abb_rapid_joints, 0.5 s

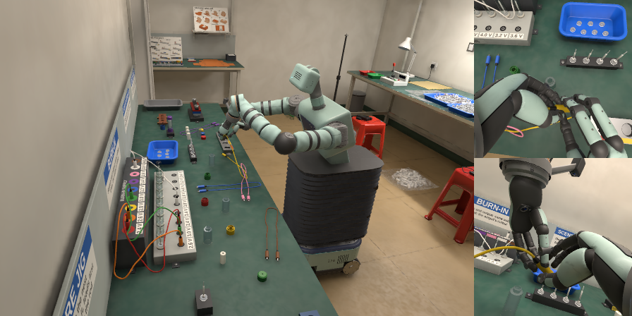R joints 92 44 -62 121 28 -99 137, 627 19 143, 67 42 -61, 72 -19 66, 22, tips 13 21 105, 20 56 106, 3 54 105. L joints 107 49 -53 87 121 -111 145, 627 35 146, -20 -64 -74, -69 -45 57, 6, tips 13 -31 104, 20 -49 105, 5 -49 105. Torso joints 71. Base. Camera 906 1446 747, -21 -87 -45, -98 21 5
T_ROB_R: MoveAbsJ [92.0,43.6,-62.5,120.5,28.1,-98.9,136.6], vmax, fine, tool0;
T_ROB_R: g_MoveTo 21.6;
T_ROB_R: Set_thumb [12.9,20.6,104.9];
T_ROB_R: Set_index [20.1,55.9,105.6];
T_ROB_R: Set_middle [3.0,53.8,104.7];
T_ROB_L: MoveAbsJ [106.8,48.7,-52.7,87.4,120.9,-110.7,145.3], vmax, fine, tool0;
T_ROB_L: g_MoveTo 5.6;
T_ROB_L: Set_thumb [12.5,-30.7,103.9];
T_ROB_L: Set_index [20.3,-49.2,105.1];
T_ROB_L: Set_middle [5.0,-48.6,104.9];
Set_torso [70.6];
Set_base [0.0,0.0,0.0];

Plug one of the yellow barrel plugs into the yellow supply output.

T_ROB_R: MoveAbsJ [91.7,45.7,-60.1,125.1,31.7,-101.7,135.8], vmax, fine, tool0;
T_ROB_R: g_MoveTo 21.1;
T_ROB_R: Set_thumb [12.9,22.6,104.9];
T_ROB_R: Set_index [20.2,56.1,105.6];
T_ROB_R: Set_middle [5.0,55.8,105.7];
T_ROB_L: MoveAbsJ [106.9,48.8,-52.8,87.8,120.7,-110.8,145.0], vmax, fine, tool0;
T_ROB_L: g_MoveTo 0.0;
T_ROB_L: Set_thumb [13.7,-37.6,101.6];
T_ROB_L: Set_index [19.2,-44.5,103.6];
T_ROB_L: Set_middle [5.0,-45.3,103.5];
Set_base [-0.1,-0.2,0.0];
